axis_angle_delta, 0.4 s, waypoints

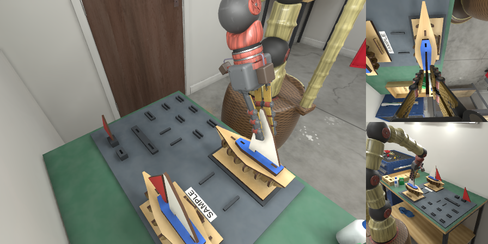R 422 303 996, -6 44 -89, -99 -12 1, 18. Base. Camera 765 501 1361, -36 -63 -69, -85 52 -4

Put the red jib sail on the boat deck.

position: 1.9 -6.6 2.9; gripper: 2.2
base: 0.0 0.0 0.0
